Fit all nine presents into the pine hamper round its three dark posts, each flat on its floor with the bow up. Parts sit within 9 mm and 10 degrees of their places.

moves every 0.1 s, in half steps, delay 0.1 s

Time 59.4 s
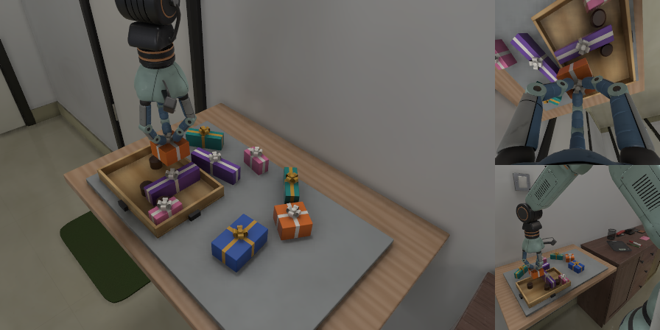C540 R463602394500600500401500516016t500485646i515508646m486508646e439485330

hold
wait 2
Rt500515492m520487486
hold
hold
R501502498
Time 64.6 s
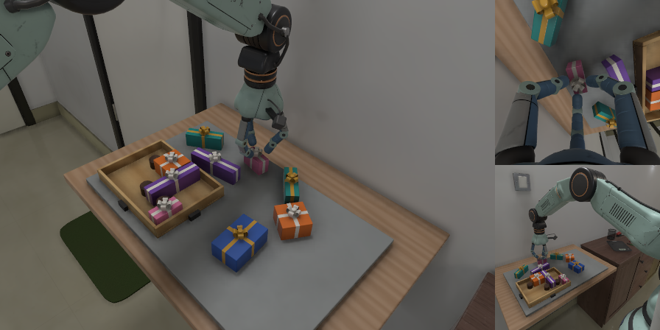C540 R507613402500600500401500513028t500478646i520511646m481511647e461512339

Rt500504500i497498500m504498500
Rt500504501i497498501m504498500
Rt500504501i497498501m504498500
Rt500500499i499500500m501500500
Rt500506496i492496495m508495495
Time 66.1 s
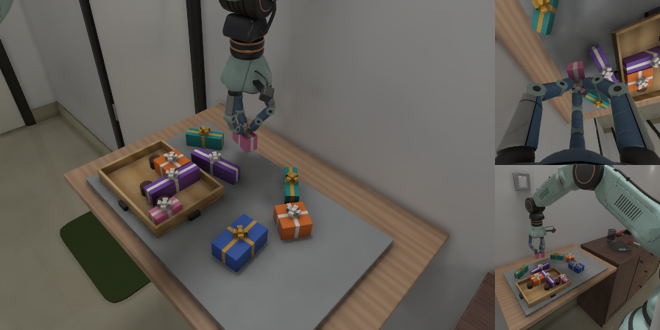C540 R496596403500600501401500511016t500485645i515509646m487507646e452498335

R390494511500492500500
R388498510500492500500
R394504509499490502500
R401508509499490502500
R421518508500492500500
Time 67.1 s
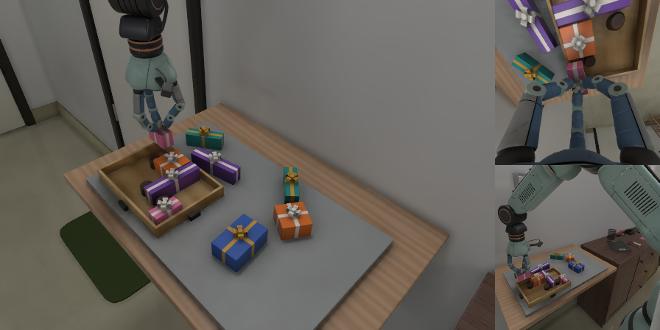C540 R455602407500600500400500498016t500485646i516508646m488507646e436491337

hold
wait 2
R500502500498498499500
R500504500
R500508500498498499500
R500514500
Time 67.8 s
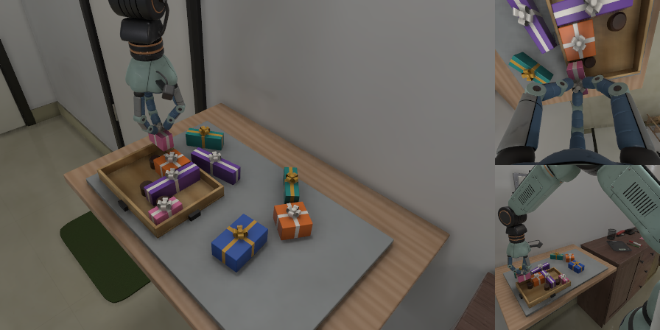C540 R455603407500600500400500496016t500485646i516508646m488507646e436491338

R500522500
R500526500
R500526500
R500524500
R500520500
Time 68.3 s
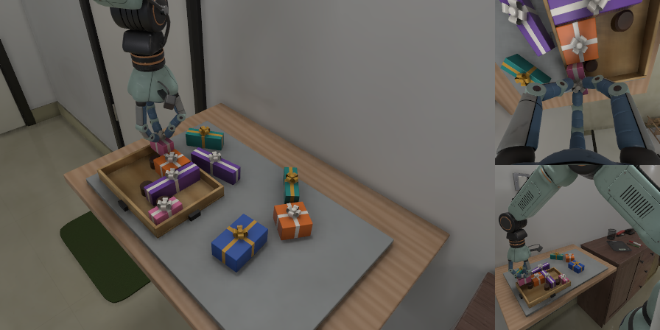C540 R455608407500600499400500496016t500485646i516508646m488507646e437494340

R500514500
R501508498
R501506498i479488487m520491488
hold
hold
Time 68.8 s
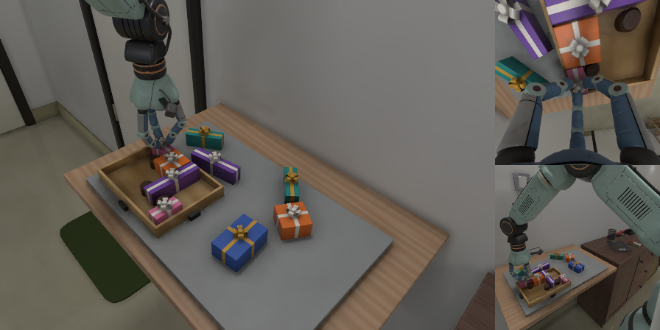C540 R455612407500600499400500496016t500485646i515508646m488507646e437496341

hold
Rt500508497i489494495m510495495
Rt500499500i499500500m501500500
Rt500498500i502501500m498501500
Rt500496500i503502500m497502500
Rt500492500i507504500m491505500
Rt500492500i508505500m491505500
Ri504503500
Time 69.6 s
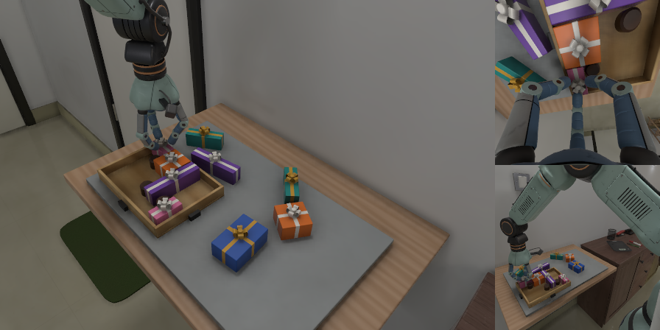C540 R455612407500600499400500496033t500476646i522512646m480512646e437496341

Rm497502500
R502494501
R503482502
R517474511
R535468523500498500500
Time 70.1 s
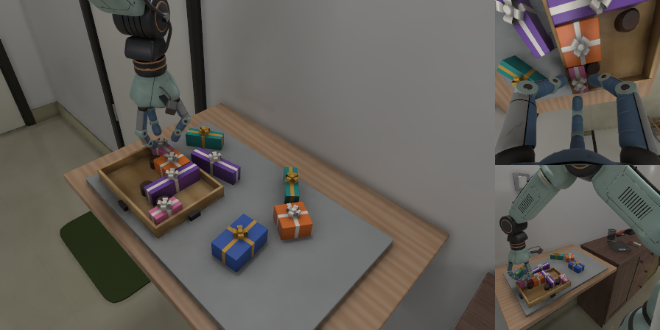C540 R457609408500600499400500496038t500474646i524514646m477513646e438495341

R555474536
R570486546502496501500
R571502544
R563510539500498500500
R545516527501498498500
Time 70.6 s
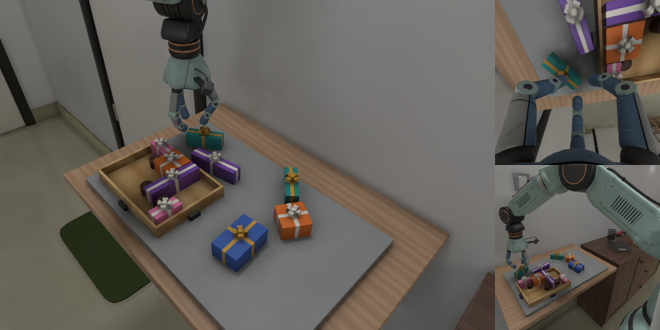C540 R474606418499600499400499493038t500474646i524514646m477513646e445506346

R523520515501498498500
R510514507
R503508502
hold
hold
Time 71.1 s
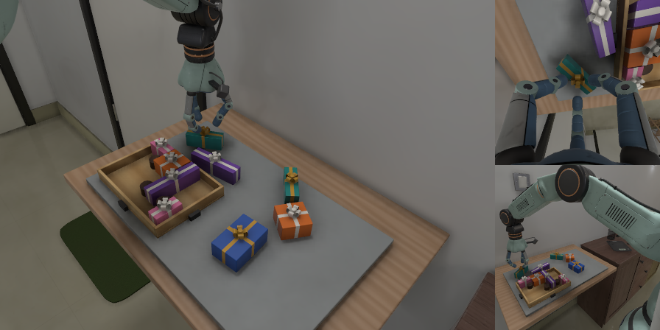C540 R477609421500600500400500493038t500474646i524514646m477513646e447511348

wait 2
R500506500t500504500i496498500m504498500
R500514500
R500516500500498500500i496498500
R500514500t500504500i496498500m504498500
R500512500i496498500m504498500
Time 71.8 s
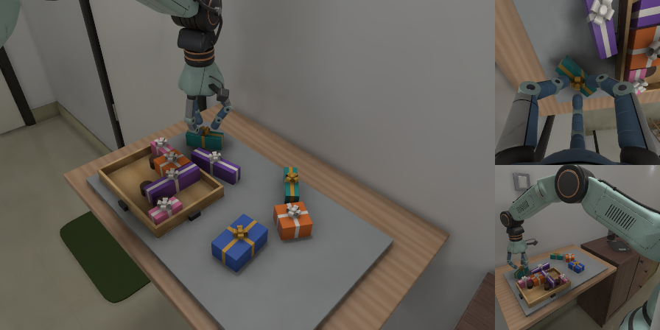C540 R477612421500600500400500492030t500478646i520512646m480512646e447512348

R500508500t500504500i496498500m504498500
Rt500504500i496498500m504498500
Ri496497500m504498500
Ri496497500m499500500
Rt500503499i496497498m505497498
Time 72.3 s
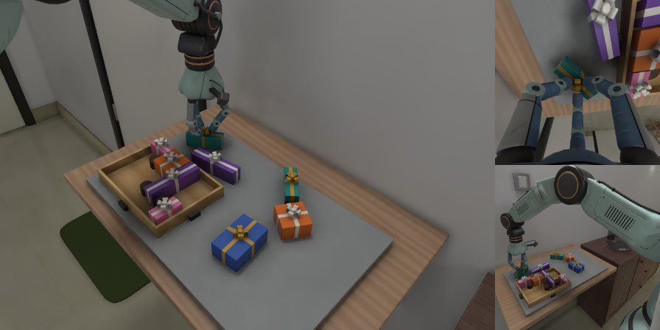C540 R477613421500600500400500492020t500482646i515509647m484509647e447513349

Rt500509496i488493493m513492493
Rt500512494i486492491m516491491
R500498500
R500486500m514492492
R498472499
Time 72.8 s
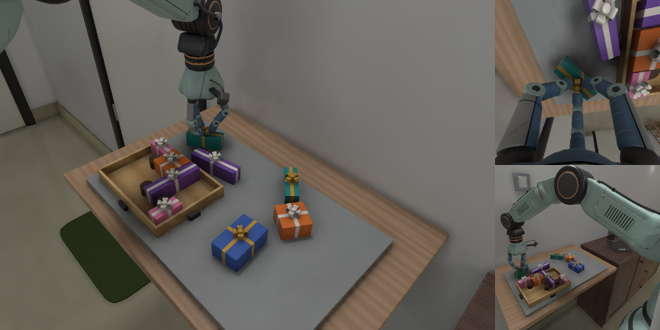C540 R477612421500600500400500492017t500483646i513508646m486508646e447512348

R494450494
R488434485500502500500i486491492m514491492
R476434467500512500500t500513493i484490490m516490490
R462446449500522500500t500515492i482489488m518489488
R446464429499530502500m519489488
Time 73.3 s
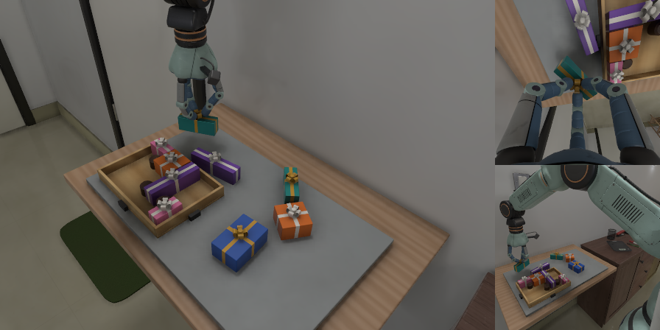C540 R473599416500600500400500498016t500484646i513508646m486508646e444502343

R435484417499534502500t500515492
R433496413499538502500
R438506419499540502500
R449518435497538501500
R463526454497534501500
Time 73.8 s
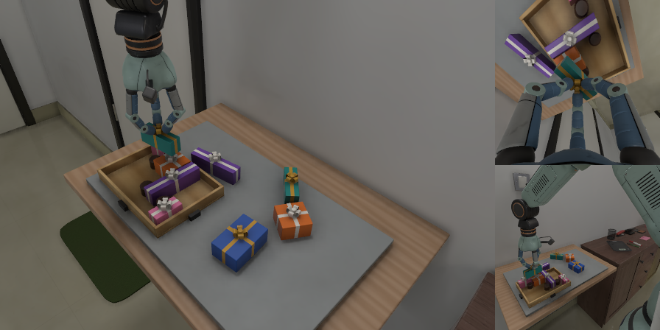C540 R457597394500600501405500531016t500484646i513508646m486508646e436482328

R479528474499526502500
R492524487500518500500
R498514496500510500500
hold
hold
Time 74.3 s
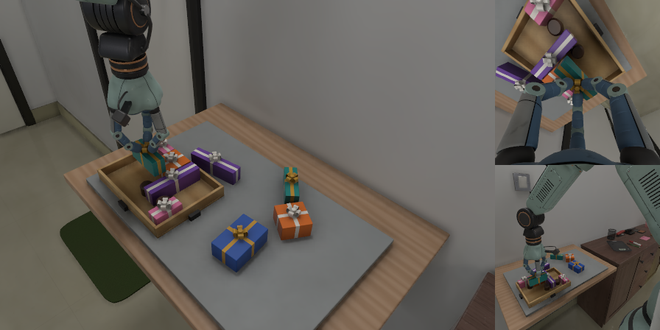C540 R452602389500600500412500548016t500484646i513508646m486508646e435481327

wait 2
R500502500500496500500
R501504498501492498500
R501510498
R500514500
R500520500i483488488m518488488
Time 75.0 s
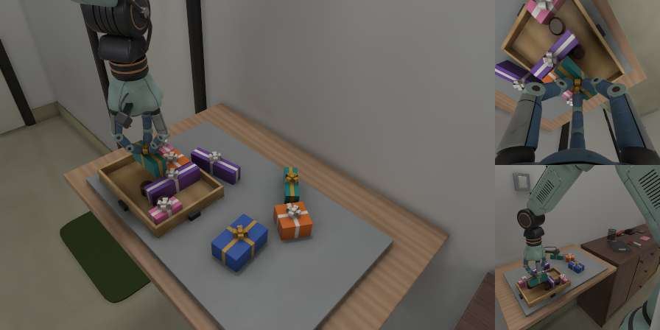C540 R453604389501600501411500545016t500484646i513508646m486508646e435482328

R500526500
R500526500
R500524500
R500520500
R500516500
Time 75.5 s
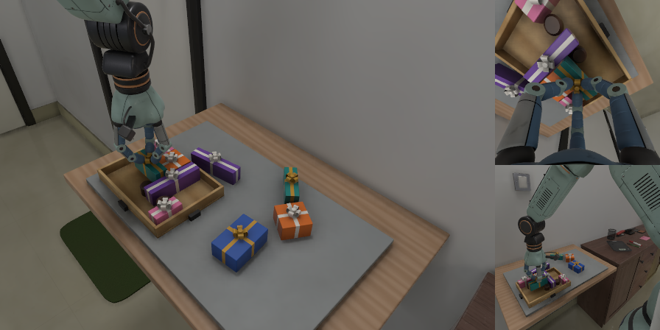C540 R453610389501600500411500545016t500483646i513508645m486508646e436485331

R500510500
hold
R500502500
hold
hold
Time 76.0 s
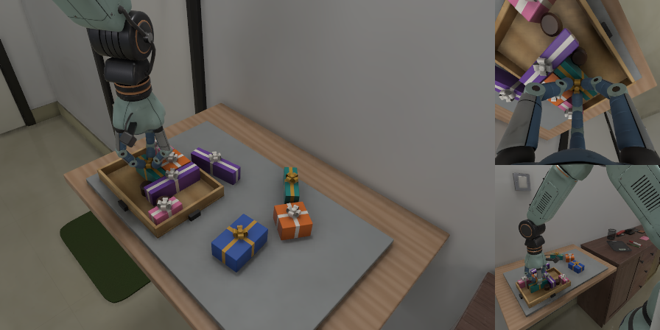C540 R453612389501600501411500545016t500484646i513508645m486508646e436486332

hold
Rt500508496i491494495m510494495
Rt500501500i499500500m501500500
Rt500498500i502501500m498501500
Rt500496500i503502500m497502500
Rt500492500i508504500m493504500
Rt500491500i508504500m492504500
Rt500495500m494503500
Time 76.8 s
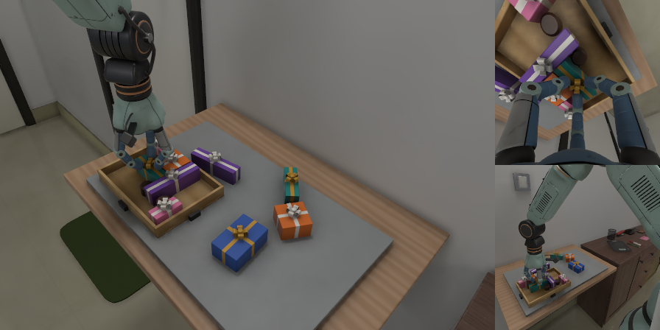C540 R453612389501600501411500545029t500477646i519511646m481511646e436485332

hold
R503494499t500500501i501501501
R506480499
R524468496
R554464495500502500500
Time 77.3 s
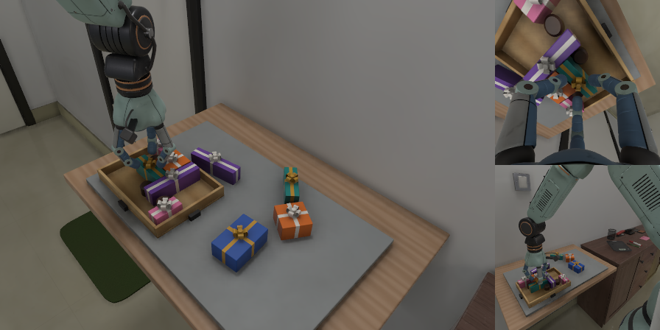C540 R454610389501600501411500545038t500473647i523514647m476513646e436485331

R584470493
R609484490500502500500
R620494488500504500500
R623498487
R625500488498504499500
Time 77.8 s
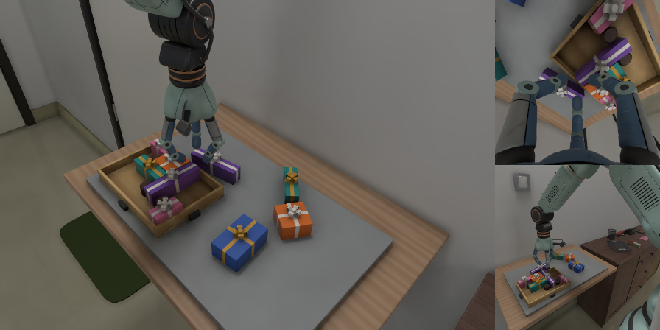C540 R483604386500600501412500547038t500473647i523514647m476513646e448487327

R622502489
R622502489500504500500
R618502489
R604506487
R585514491499502497500
